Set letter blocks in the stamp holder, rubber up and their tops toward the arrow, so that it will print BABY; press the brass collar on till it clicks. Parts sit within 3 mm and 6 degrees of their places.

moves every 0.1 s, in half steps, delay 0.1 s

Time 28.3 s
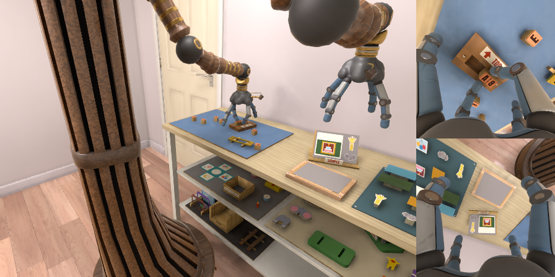C524 R615561442500600500458500591195t500390679i609500679m500609679r391500679e542490367 L542616583500600501554500416040t500530679i628500670m500471678r369500669e473516508

L456464534500538500500i511500492r490500492
L436482548500550500500i508500494r494500495
L423494560497556501500
L419500563497558501500i504500497r495500496e453524544
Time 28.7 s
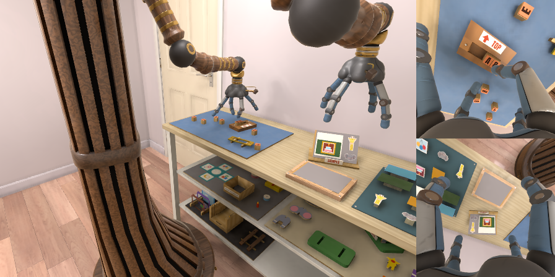C524 R615560442500600500458500591195t500390679i609500679m500609679r391500679e542490367 L532609591500600501525501403043t500531678i643500660m500469679r358500661e463522514

L417506564498558499500e451522543
L420510561500556500500r497500497
L428518553500554500500
L439522545500550500500
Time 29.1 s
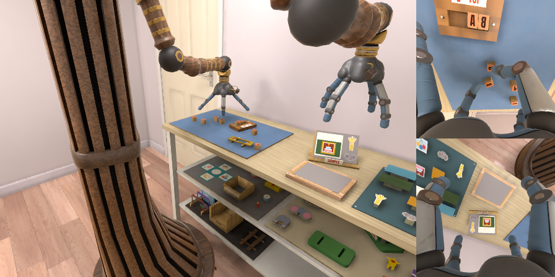C524 R614560442500600500458500591195t500390679i609500679m500609679r391500679e542490367 L515611604500600500481500402043t500531678i646500658m500469679r354500658e450526523

L459518529500534500500
L479510515500518500500
L491504505500508500500
hold
